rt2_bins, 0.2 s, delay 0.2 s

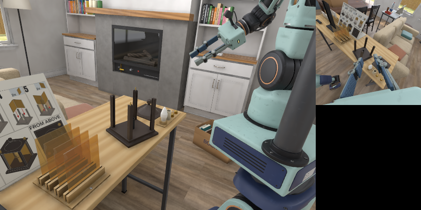R 374 2 1153, 40 68 -61, 90 -17 40, 40. Base. Camera -228 570 1277, 77 -51 -39, -52 -85 8

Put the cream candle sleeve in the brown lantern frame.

0 145 124 112 124 141 109 181 128 128 128
